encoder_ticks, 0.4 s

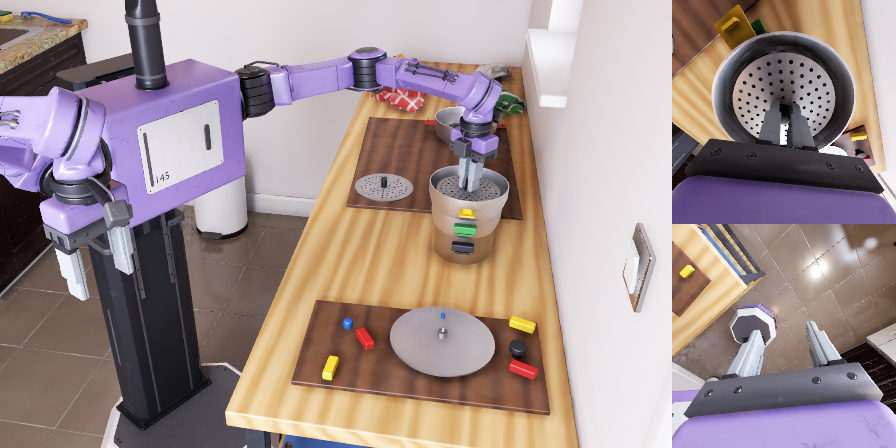R joints 161 51 30 85 85 121 -31, 483 -399 358, -1 0 -100, 8 -100 0, 60. L joints 100 67 85 81 -48 -117 -47, 538 455 175, 0 0 -100, 99 -17 0, 15. Torso joints 735. Base. Camera 1181 -736 871, -56 64 -52, 75 66 0
3876,2623,2389,3017,3021,3420,1692,60,3184,2816,3020,2967,1500,721,1511,15,735,0,0,2048

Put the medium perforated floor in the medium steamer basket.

3876,2623,2389,3017,3020,3420,1692,60,3143,2823,3011,2978,1453,794,1474,0,735,0,0,2048
